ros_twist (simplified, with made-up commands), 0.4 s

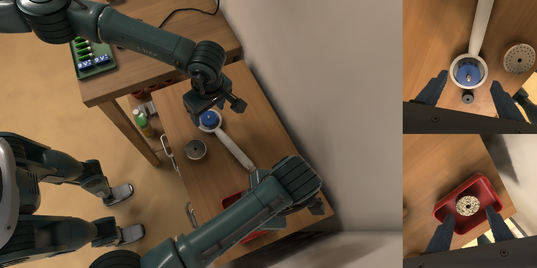R 566 -296 55, -26 -6 -96, -37 -92 16, 51. L 577 -29 64, -1 0 -100, -96 -27 1, 71. Base. Camera 472 -304 636, 11 37 -92, 92 -38 -5

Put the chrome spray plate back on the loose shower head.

right_twist: {linear: {x: 0.035, y: 0.074, z: 0.034}, angular: {x: 0.04, y: -0.16, z: -0.54}}
right_gripper: {position: 0.051}
left_twist: {linear: {x: -0.127, y: -0.102, z: 0.024}, angular: {x: 0.00, y: -0.01, z: -0.33}}
left_gripper: {position: 0.071}
cmd_vel: {linear: {x: 0.000, y: 0.000}, angular: {z: 0.000}}
